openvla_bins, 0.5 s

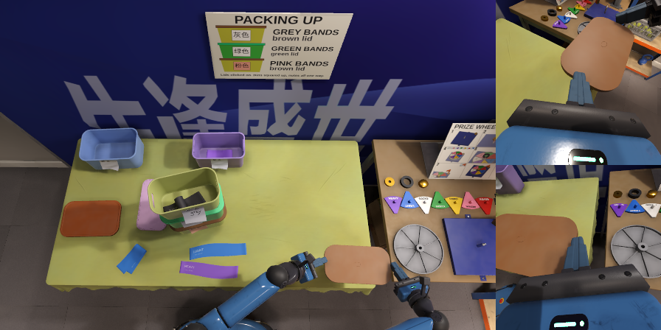R 539 376 1220, -21 -53 82, 97 -24 9, 0. L 276 356 1230, 81 -7 59, 34 87 -36, 0. Base. Camera 2247, 0 -38 -93

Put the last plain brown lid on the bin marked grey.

128 114 94 128 128 128 0 128 114 94 128 128 128 0 128 128 128
